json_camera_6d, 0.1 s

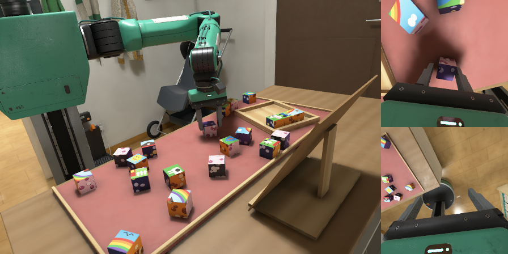R -492 -54 385, 11 91 41, -88 28 -38, 110. L 64 -8 839, 12 90 41, -97 19 -14, 52. Base. Camera 385, -11 -91 -41
{"right": {"position": [-0.492, -0.054, 0.385], "rotation": [0.459, 0.318, -0.830, -0.882, 0.275, -0.382], "gripper": 0.110}, "left": {"position": [0.064, -0.008, 0.839], "rotation": [0.205, 0.385, -0.900, -0.972, 0.191, -0.140], "gripper": 0.052}, "base": [0.000, 0.000, 0.000]}

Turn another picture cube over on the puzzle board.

{"right": {"position": [-0.492, -0.053, 0.385], "rotation": [0.459, 0.318, -0.830, -0.882, 0.276, -0.382], "gripper": 0.110}, "left": {"position": [0.061, -0.008, 0.839], "rotation": [0.188, 0.389, -0.902, -0.975, 0.183, -0.125], "gripper": 0.035}, "base": [0.000, 0.000, 0.000]}
